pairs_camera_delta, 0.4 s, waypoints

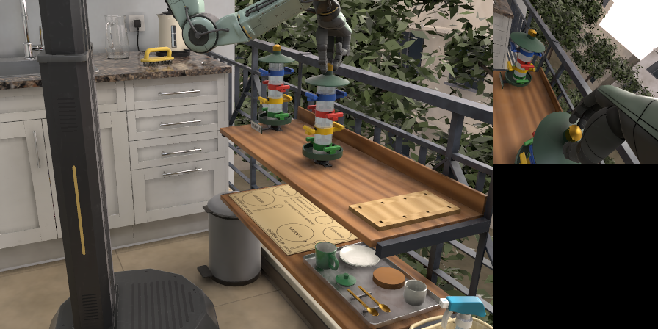R 238 -291 1508, -1 93 36, 53 -30 79, 35, tips 20 29 149, 31 83 150, 8 83 150, -13 49 80. Base. Camera 570, 1 -93 -36

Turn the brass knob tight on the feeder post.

position x=-1 y=-1 z=+0 rotation rx=+0.2 ry=+0.0 rz=+0.2 thumb thumb_x=+0 thumb_y=+0 thumb_z=+0 index index_x=+0 index_y=+1 index_z=+0 middle middle_x=+0 middle_y=+0 middle_z=+0 ring ring_x=+0 ring_y=+0 ring_z=+0 | base forward=+0 left=+0 turn_left=+0.0
